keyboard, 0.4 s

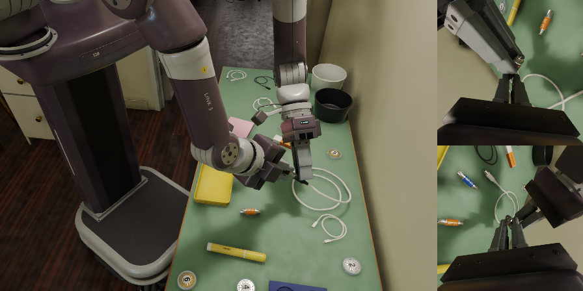R 140 542 487, 65 67 37, 52 -74 43, 13. L 187 558 490, 13 68 -72, -8 73 68, 11. Base. Camera 660, 0 69 72, 100 0 0

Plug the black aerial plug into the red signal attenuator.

R> x13 L> d3 f2 s1 k1 x11
